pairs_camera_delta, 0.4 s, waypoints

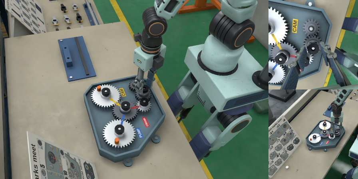R 40 -16 980, -7 65 76, 71 -50 49, 40. Base. Camera 828, 7 -65 -75

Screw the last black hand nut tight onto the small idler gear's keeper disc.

rotation rx=-0.1 ry=-0.1 rz=+0.1 grip=-23
